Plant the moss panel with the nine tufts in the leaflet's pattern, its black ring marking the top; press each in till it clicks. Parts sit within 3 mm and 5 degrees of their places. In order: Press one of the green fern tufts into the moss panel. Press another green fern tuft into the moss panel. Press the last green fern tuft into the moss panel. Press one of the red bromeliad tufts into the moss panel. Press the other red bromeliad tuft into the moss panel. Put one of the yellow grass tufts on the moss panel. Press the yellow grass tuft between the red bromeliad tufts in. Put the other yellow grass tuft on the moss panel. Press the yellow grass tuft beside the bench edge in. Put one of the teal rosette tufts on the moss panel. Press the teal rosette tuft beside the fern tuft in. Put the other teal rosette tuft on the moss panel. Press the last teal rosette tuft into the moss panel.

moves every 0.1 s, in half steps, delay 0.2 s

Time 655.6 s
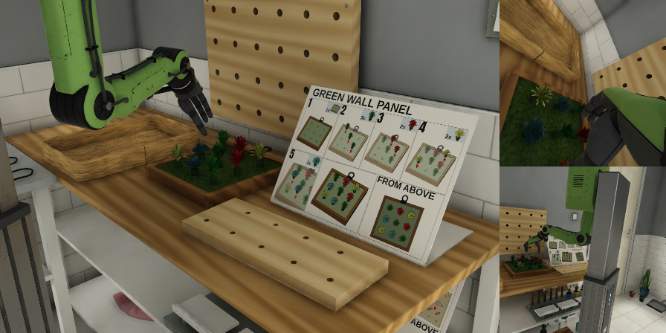C521 R470595569539592510485496599074t515502624i521591625m504591625r488592622e429554474

done
